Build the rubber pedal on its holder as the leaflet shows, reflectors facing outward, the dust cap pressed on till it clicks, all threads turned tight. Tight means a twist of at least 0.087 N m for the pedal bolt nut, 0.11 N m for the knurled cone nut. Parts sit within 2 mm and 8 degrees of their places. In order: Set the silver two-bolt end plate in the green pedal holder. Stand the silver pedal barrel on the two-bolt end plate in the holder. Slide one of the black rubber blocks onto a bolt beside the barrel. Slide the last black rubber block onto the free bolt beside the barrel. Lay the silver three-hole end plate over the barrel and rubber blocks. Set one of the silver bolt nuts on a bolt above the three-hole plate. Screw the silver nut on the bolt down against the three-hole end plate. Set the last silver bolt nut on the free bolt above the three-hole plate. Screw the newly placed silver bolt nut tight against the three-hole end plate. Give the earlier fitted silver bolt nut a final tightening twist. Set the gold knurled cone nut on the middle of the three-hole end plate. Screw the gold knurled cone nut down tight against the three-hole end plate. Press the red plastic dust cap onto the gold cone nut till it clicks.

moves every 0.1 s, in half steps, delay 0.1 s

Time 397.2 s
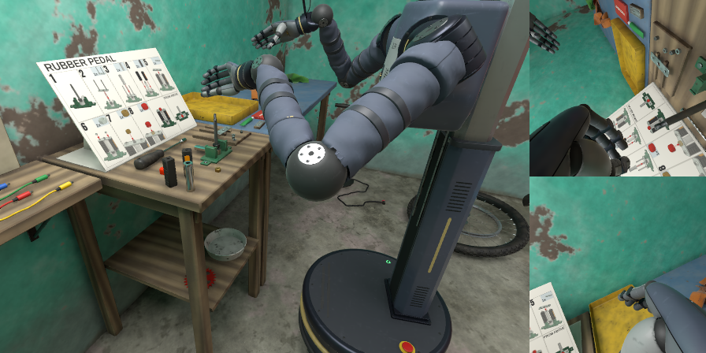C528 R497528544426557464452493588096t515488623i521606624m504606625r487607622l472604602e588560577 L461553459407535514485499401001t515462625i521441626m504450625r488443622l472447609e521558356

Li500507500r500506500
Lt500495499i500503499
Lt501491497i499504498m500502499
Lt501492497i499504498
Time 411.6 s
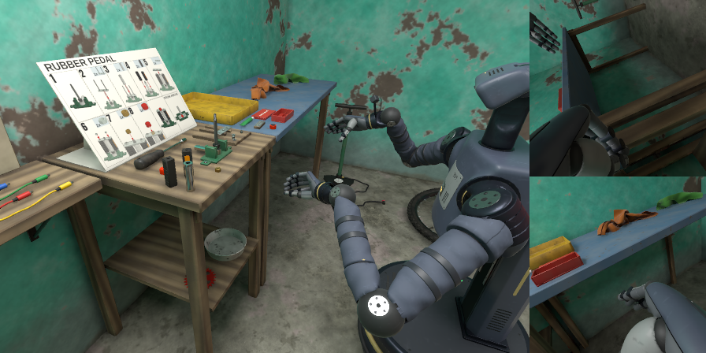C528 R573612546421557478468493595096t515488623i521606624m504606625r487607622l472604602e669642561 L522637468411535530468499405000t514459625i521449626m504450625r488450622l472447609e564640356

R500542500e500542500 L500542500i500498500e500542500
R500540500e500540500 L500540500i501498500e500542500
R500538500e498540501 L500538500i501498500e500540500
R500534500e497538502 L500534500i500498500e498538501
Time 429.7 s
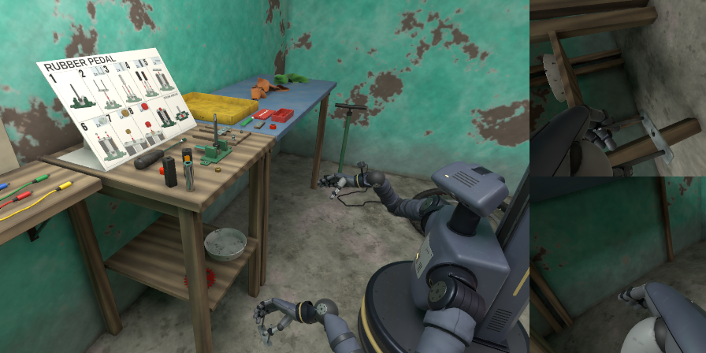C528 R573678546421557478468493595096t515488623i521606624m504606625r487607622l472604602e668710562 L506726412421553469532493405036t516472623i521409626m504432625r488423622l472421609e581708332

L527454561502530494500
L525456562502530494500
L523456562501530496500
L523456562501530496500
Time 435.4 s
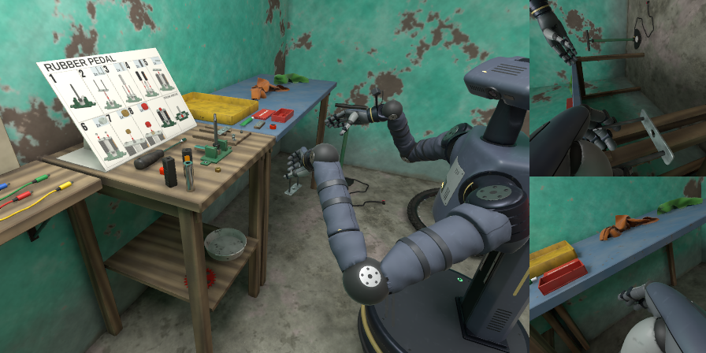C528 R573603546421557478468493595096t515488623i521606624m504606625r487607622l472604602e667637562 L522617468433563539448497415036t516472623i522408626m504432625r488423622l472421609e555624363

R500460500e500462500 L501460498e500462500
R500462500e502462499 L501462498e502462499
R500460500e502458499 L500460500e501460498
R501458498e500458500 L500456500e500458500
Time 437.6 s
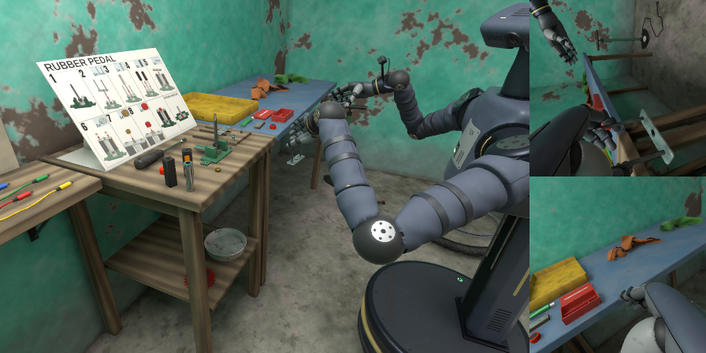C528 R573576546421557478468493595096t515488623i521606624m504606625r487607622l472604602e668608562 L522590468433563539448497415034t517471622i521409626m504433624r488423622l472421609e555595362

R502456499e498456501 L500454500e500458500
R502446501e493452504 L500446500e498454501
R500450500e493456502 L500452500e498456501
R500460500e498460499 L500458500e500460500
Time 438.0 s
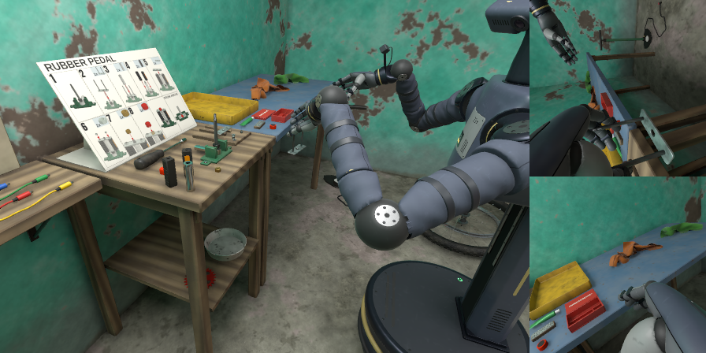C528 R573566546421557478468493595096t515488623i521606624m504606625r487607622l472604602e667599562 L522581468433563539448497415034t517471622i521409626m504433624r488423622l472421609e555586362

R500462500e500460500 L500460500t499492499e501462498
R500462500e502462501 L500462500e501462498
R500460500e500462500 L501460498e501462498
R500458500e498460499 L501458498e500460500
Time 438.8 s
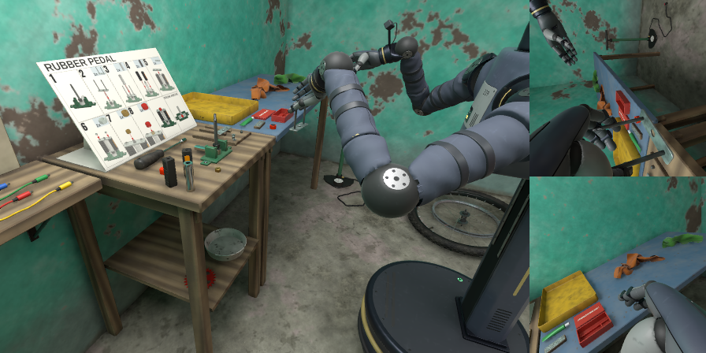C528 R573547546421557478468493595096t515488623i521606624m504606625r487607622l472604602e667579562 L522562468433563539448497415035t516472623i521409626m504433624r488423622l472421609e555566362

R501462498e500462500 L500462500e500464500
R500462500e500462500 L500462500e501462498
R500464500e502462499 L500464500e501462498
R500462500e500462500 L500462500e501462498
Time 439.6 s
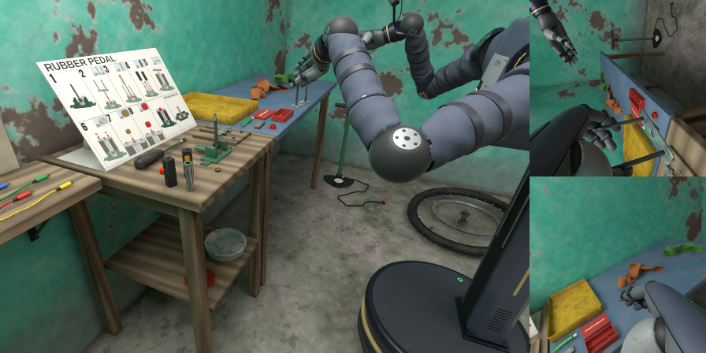C528 R573531546421557478468493595096t515488623i521606624m504606625r487607622l472604602e667564562 L522546468433563539448497415035t516472623i521409626m504433624r488423622l472421609e555551362

R502486499e507482496 L500486500e503480497
hold
hold
hold
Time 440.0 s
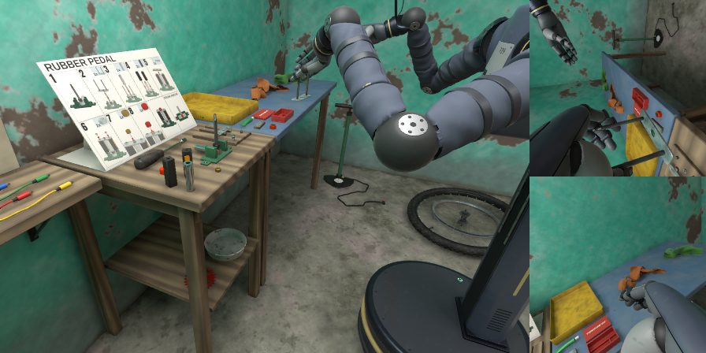C528 R573528545421557478468493595096t515488623i521606624m504606625r487607622l472604602e668560562 L522542468433563539448497415035t516472623i521409626m504433624r488423622l472421609e556547362

hold
hold
E494500
E472499
E439498
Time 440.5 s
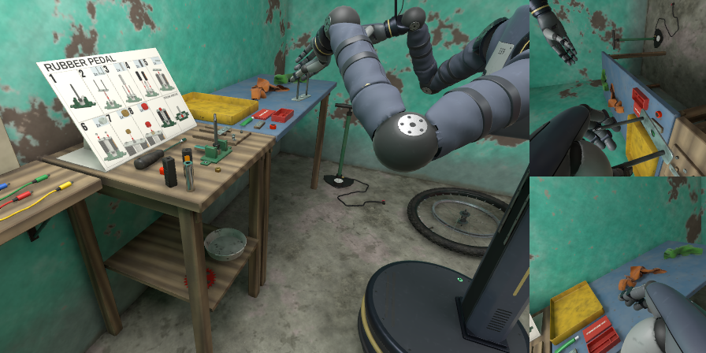C528 R573528546421557478468493595096t515488623i521606624m504606625r487607622l472604602e668560562 L522542468433563539448497415035t516472623i521409626m504433624r488423622l472421609e555547362

R500500500 E408498
E390497
E390497
E408498
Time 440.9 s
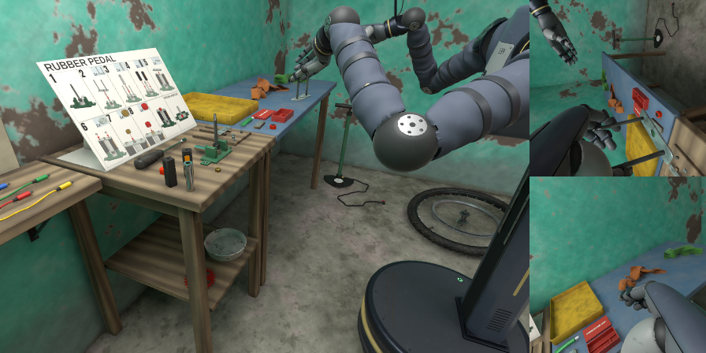C528 R573528546421557478468493595096t515488623i521606624m504606625r487607622l472604602e668560562 L522542468433563539448497415035t516472623i521409626m504433624r488423622l472421609e555547362

E441499
hold
hold
hold
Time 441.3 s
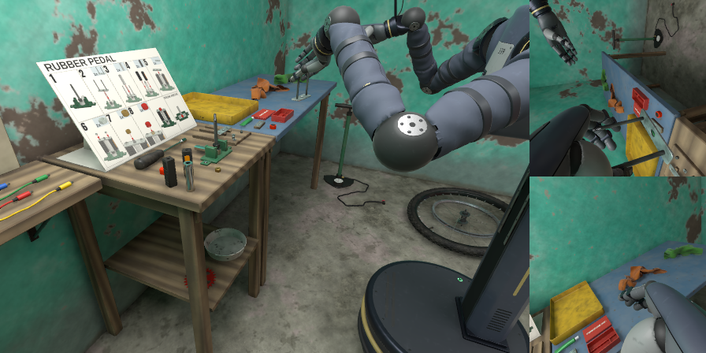C528 R573528546421557478468493595096t515488623i521606624m504606625r487607622l472604602e668560562 L522542468433563539448497415035t516472623i521409626m504433624r488423622l472421609e555547362

hold
hold
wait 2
B506500502
B517500507
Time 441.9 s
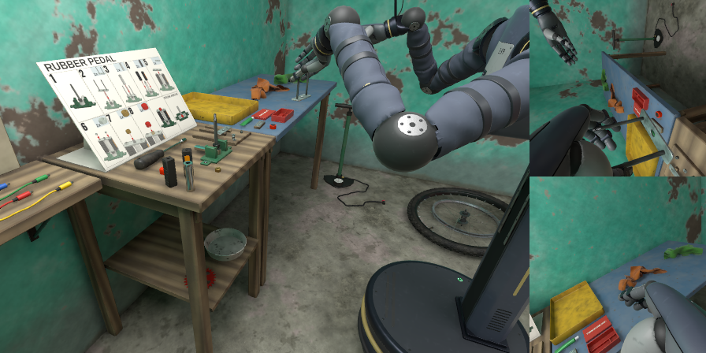C528 R572528546421557478468493595096t515488623i521606624m504606625r487607622l472604602e667560562 L522542468433563539448497415035t516472623i521409626m504433624r488423622l472421609e555547362

B531500513
B542501519
B551501523
R495500498 B557501524
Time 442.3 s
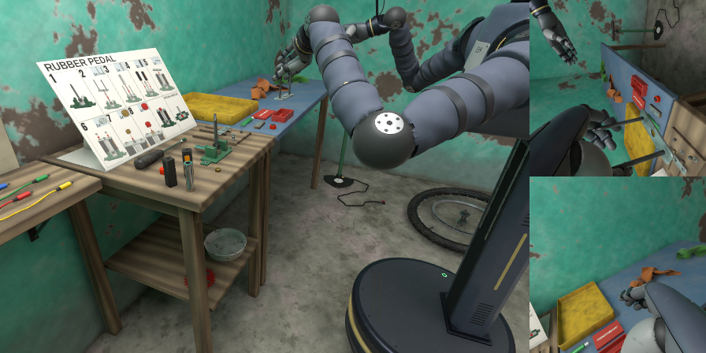C528 R554528547422557474464493593096t515488623i521606624m504606625r487607622l472604602e652560566 L507542466431563536452497412035t516472623i521409626m504433624r488423622l472421609e546547362

B561501525
B561502526
R498500501 B558502525
B552501521
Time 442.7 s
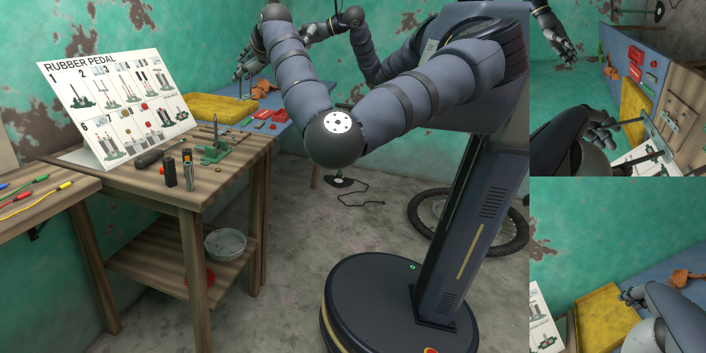C528 R519528546424557468457493590096t515488623i521606624m504606625r487607622l472604602e616560573 L479542463429563530459497409035t516472623i521409626m504433624r488423622l472421609e528547362

B544501516
Lt499490497 B533501513
B520500508
hold
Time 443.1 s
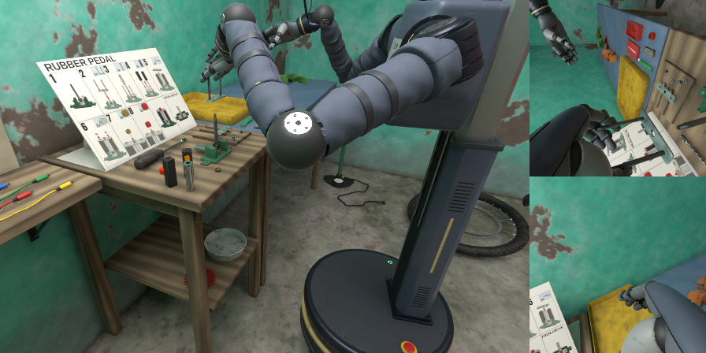C528 R497528545426557464452493588096t515488623i521606624m504606625r487607622l472604602e590560577 L461543459427563527463497407035t516471623i521409626m504432624r488423622l472421609e513547361

R510496500
hold
hold
hold
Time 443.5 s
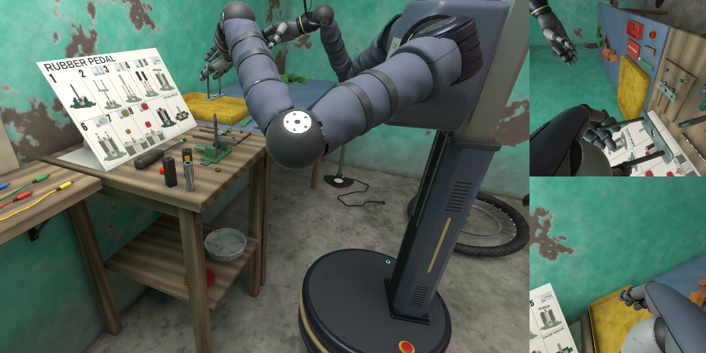C528 R498528545426557464452493588096t515488623i521606624m504606625r487607622l472604602e588560577 L461542459427563527463497407035t515471622i521409626m504432624r488423622l472421609e512547361

L498514500
L502524500
L502530500502500500500
L498532500
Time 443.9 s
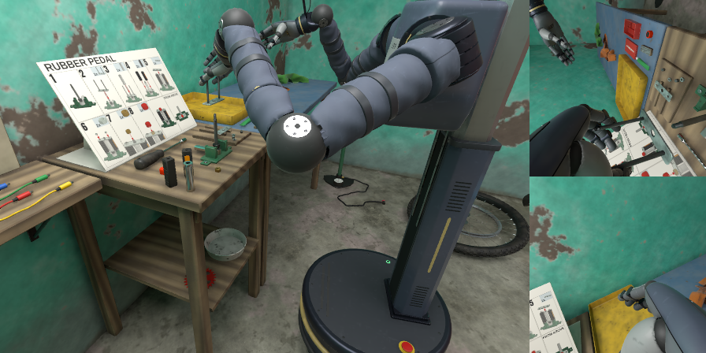C528 R497528545426557464452493588096t515488623i521606624m504606625r487607622l472604602e588560577 L461546459427563527463498407035t515471622i521409626m504432624r488423622l472421609e513548361

L496532499
L498528499
L502516500
hold
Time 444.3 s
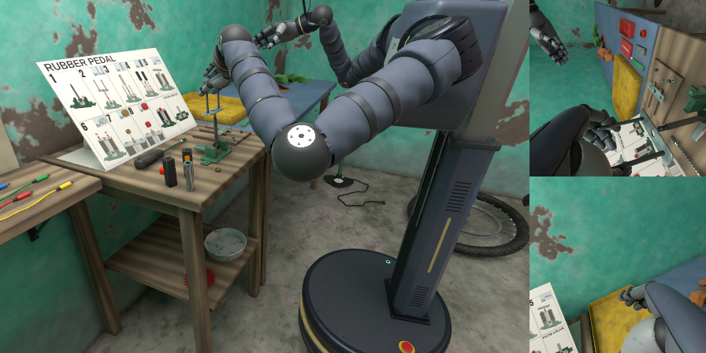C528 R497528545426557464452493588096t515488623i521606624m504606625r487607622l472604602e588560577 L460553459427563527463498407035t515471622i521409626m504432624r488423622l472421609e515551359

hold
L500498500500500498500
hold
hold
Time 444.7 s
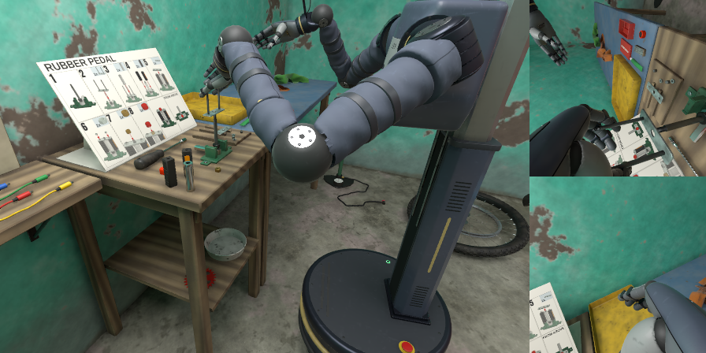C528 R497528545426557464452493588096t515488623i521606624m504606625r487607622l472604602e588560577 L460553459428564527463498407035t515471622i521409626m504432624r488423622l472421609e515552359

L502502501502502500500t500492498m500505499
L502506501
L502508501499500502500
L503510503493500504500
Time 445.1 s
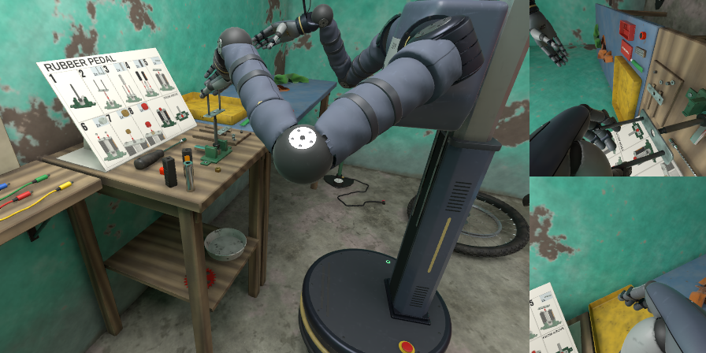C528 R497528545426557464452493588096t515488623i521606624m504606625r487607622l472604602e588560577 L461554459428563528463499407035t515471622i521409626m504433624r488423622l472421609e515552359

L504512509487500505500
L505512513482500509500
L505512511483500506500
L503510505491500504500
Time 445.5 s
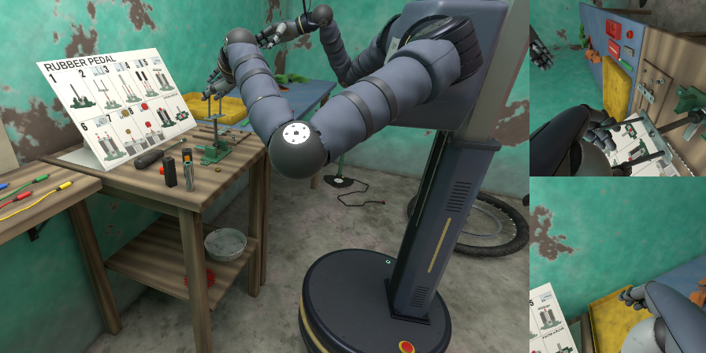C528 R497528545426557464452493588096t515488623i521606624m504606625r487607622l472604602e588560577 L461556461425562522463487408035t515471622i521409626m504433624r488423622l472421609e514551362

L502506501496500501500
L502506500
L500502498500500500500
L499502496
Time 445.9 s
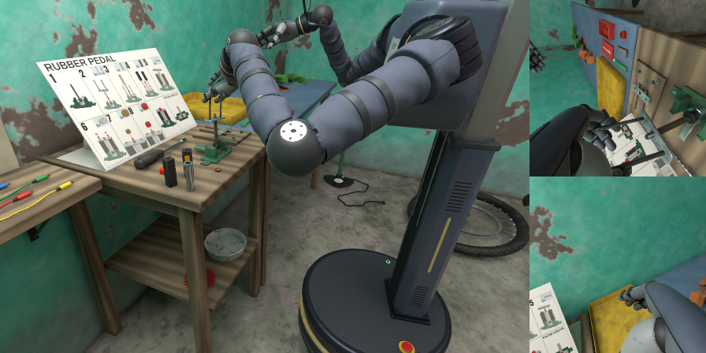C528 R497528545426557464452493588096t515488623i521606624m504606625r487607622l472604602e588560577 L462558462424562520463484408035t515471622i521409626m504433624r488423622l472421609e513551363

L499502494502500500500
L496502493504500499500
L497502495507500496500
L499506494509500496500
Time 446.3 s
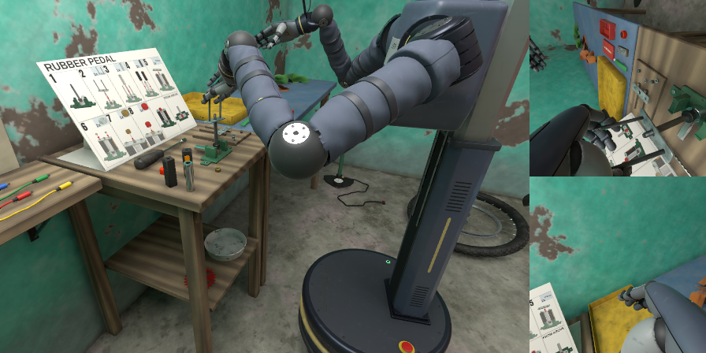C528 R497528545426557464452493588096t515488623i521606624m504606625r487607622l472604602e588560577 L461558461425562521463486408034t516471622i521409626m504433624r488423622l472421609e514552362

L499504496508500498500
hold
hold
hold
L499514496507500496500
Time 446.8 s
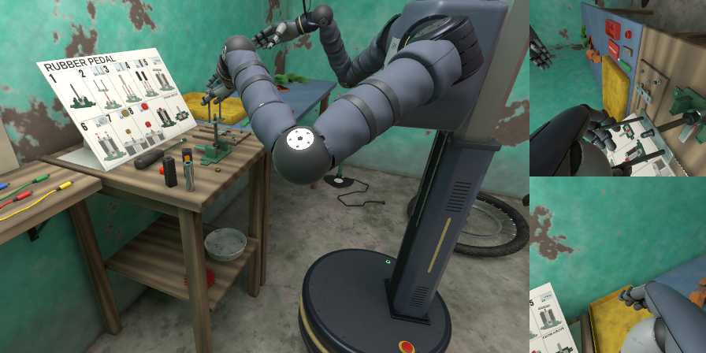C528 R497528545426557464452493588096t515488623i521606624m504606625r487607622l472604602e588560577 L461559460426563524463491408034t516471622i521409626m504433624r488423622l472421609e515553360

L497530495513502493500
L499544494509502496500
L500552498
L500554500
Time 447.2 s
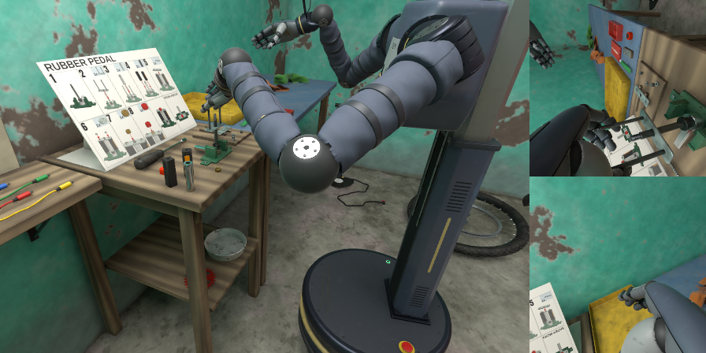C528 R497528545426557464452493588096t515488623i521606624m504606625r487607622l472604602e588560577 L461565459428563528462498408034t516471622i521409626m504433624r488423622l472421609e519556358

L500548500
L502534500
L502520500
L500508500
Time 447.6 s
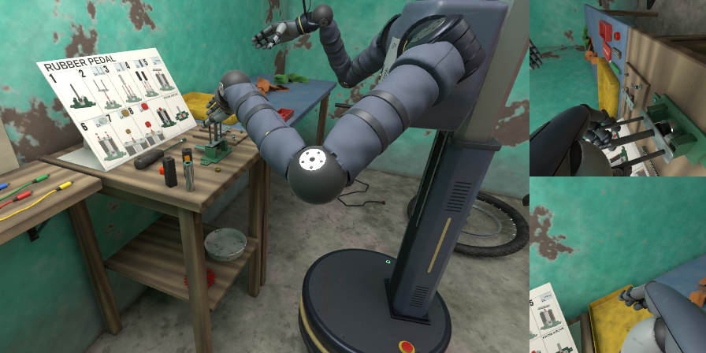C528 R497528545426557464452493588096t515488623i521606624m504606625r487607622l472604602e588560577 L461575459428563528462498408034t516471622i521409626m504433624r488423622l472421609e522560358

hold
L500502500
hold
Lt500494499i499502500m501503499
Lt500498500i500501500m500501500
Lt500501500i500499500m500499500r500499500l500499500
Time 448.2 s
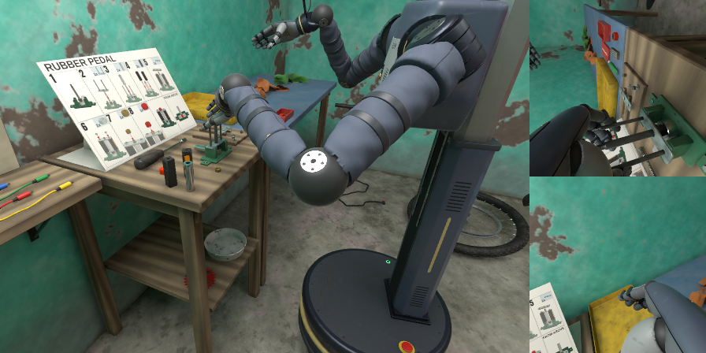C528 R497528545426557464452493588096t515488623i521606624m504606625r487607622l472604602e588560577 L461576459428563528462498408035t515471622i520409626m504433624r488423622l472421609e522561358

Lt500502500i500498500m500498500r500497500l500497500
Lt500502500i500496500m500497500r500496500l500496500
Lt500503500i500496500m500496500r500495500l500496500
Lt500520502i500493500m500481501r500489500l500492499
Lt501525502i500494499m500474501r500484500l500486497
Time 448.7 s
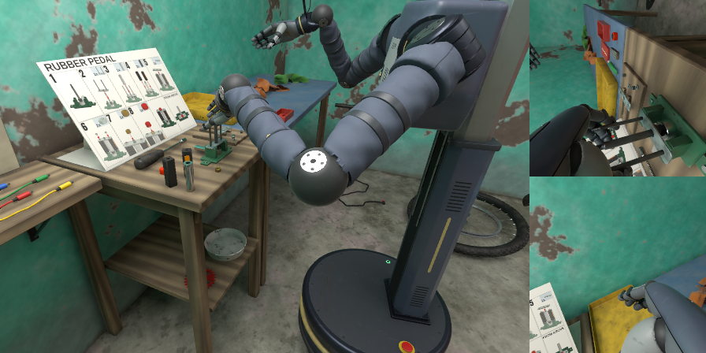C528 R497528545426557464452493588096t515488623i521606624m504606625r487607622l472604602e588560577 L461577459428563528462498408043t515475623i521405626m504429624r488418622l472417610e522561358

Lt500526501i500493498m500479501r500486499l500487496
Lt500516500m500486500r500490500
Lt500509499r500494500l500495498
Lr500497500
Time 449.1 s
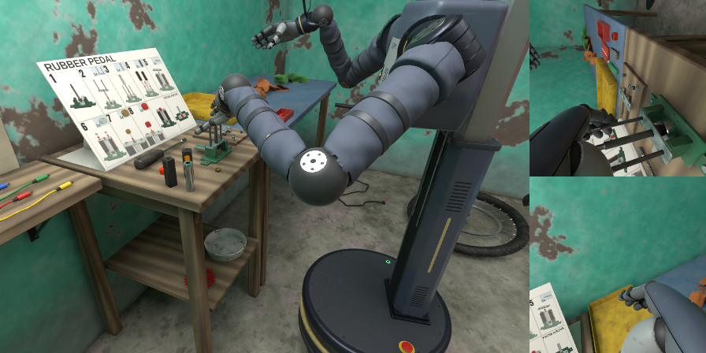C528 R497528545426557464452493588096t515488623i521606624m504606625r487607622l472604602e588560577 L461577459428563528462498408090t515504625i521396624m504402626r488401621l472402606e522561358

L500496500t500501500i500499500
L500482500
L500464500
L500442500i500503501
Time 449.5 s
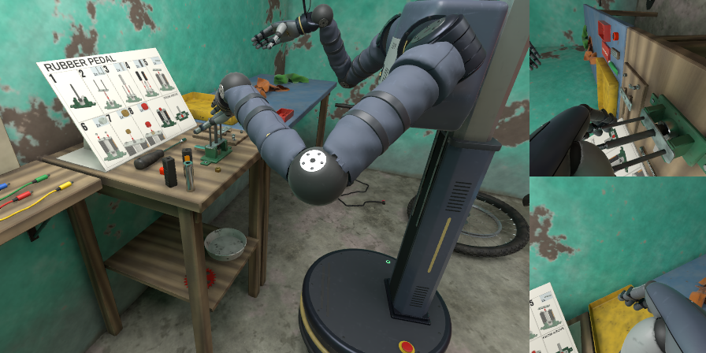C528 R497528545426557464452493588096t515488623i521606624m504606625r487607622l472604602e588560577 L461575460428563528462498408096t515508624i521394624m504399626r488398622l472400605e522560358

L502428500i500505502
L502424500
L500426500
L500438500
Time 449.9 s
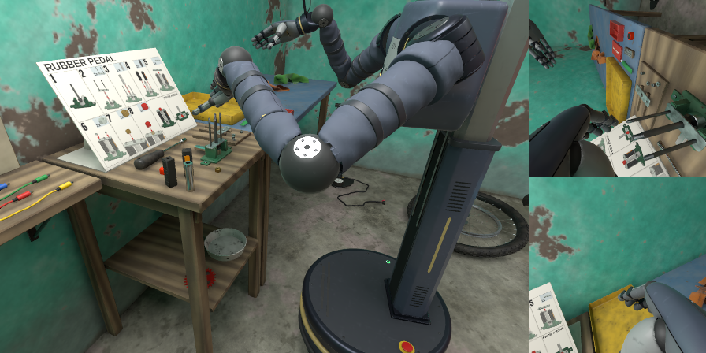C528 R497528545426557464452493588096t515488623i521606624m504606625r487607622l472604602e588560577 L461560459428563528462498408094t515507624i521398626m504399626r488398622l472400605e517555358

L500456500
L500476500
hold
hold
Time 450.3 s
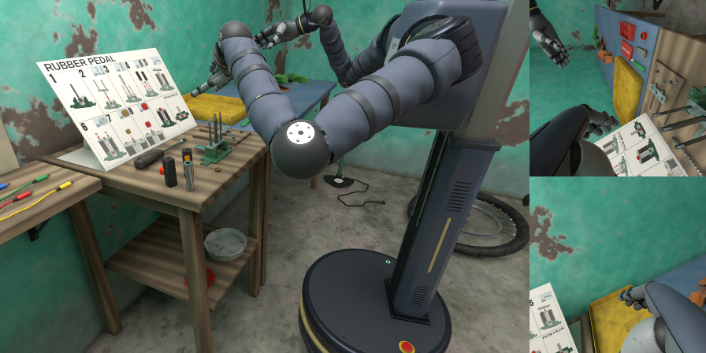C528 R497528545426557464452493588096t515488623i521606624m504606625r487607622l472604602e588560577 L461550459428563528462498408093t515507624i521399626m504399626r488398622l472400605e514550360

hold
Lm500501500
Lt500501499i499498499m500517498r500508501l500501500
Lt500503499i497497499m501543484r500536494l502519505
Lt500504499i495496498m502551461r501555472l505548495
Lt500504499m502534455r502547449l506555468
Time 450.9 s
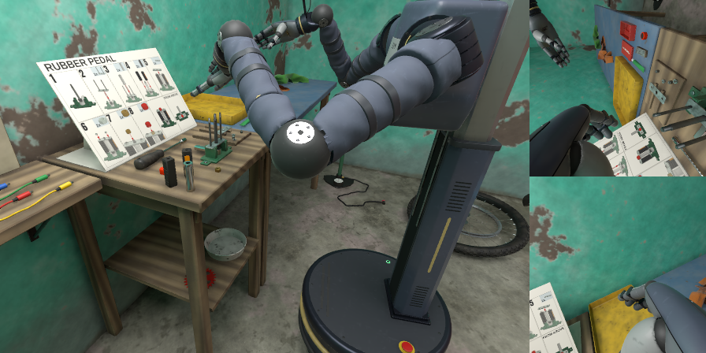C528 R497528545426557464452493588096t515488623i521606624m504606625r487607622l472604602e588560577 L461550459428563528462498408079t515509624i519396625m504433615r488425619l474415610e514550360

Lm502513468r502523457l503534450
Lr501504479l500507464
Lm500501496r501500496l500498487
Lr500500495l501500495
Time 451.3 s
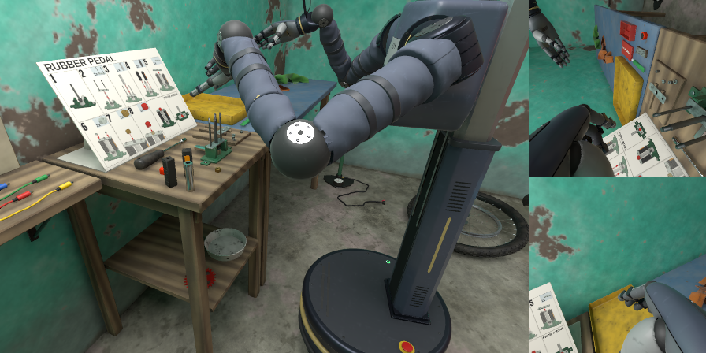C528 R497528545426557464452493588096t515488623i521606624m504606625r487607622l472604602e588560577 L461550459428563528462498408069t515512623i516399625m507456575r490460570l478461563e514550360

Lr500500496
Lr500500498l500500498
Lr500500499l500500499
L500500498500496498500t500490501i499504500
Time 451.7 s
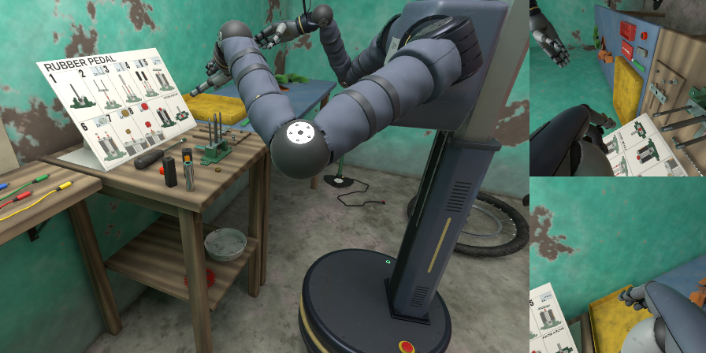C528 R497528545426557464452493588096t515488623i521606624m504606625r487607622l472604602e588560577 L461550459428563528462498408069t515512623i516399625m506457574r490460567l479461560e514550360

L497502488502484489500t500484501i499511500
L496506474503470479500t500485501
L495512462503454470500t500487500i500506499
L493516454504444466500t500486500i501509499
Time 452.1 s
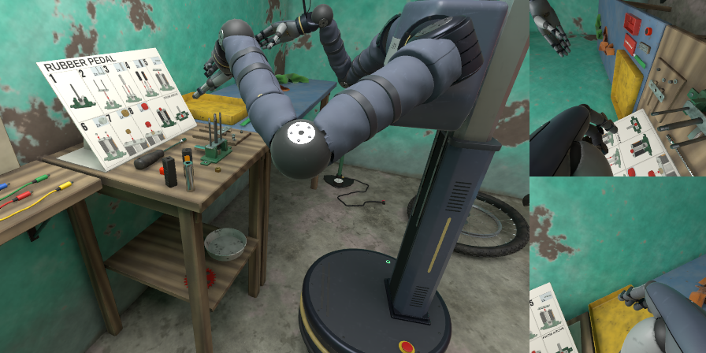C528 R497528545426557464452493588096t515488623i521606624m504606625r487607622l472604602e588560577 L460551456430569520473502404049t515498624i515410626m506457574r490460566l479461559e514550359

L490516451504440464500t500487500i500511500
L490516449505440462500t500489500i500511500
L489518447509440463500t500501500i500505500
L489522445512440464500t500498500i500505500m500500499
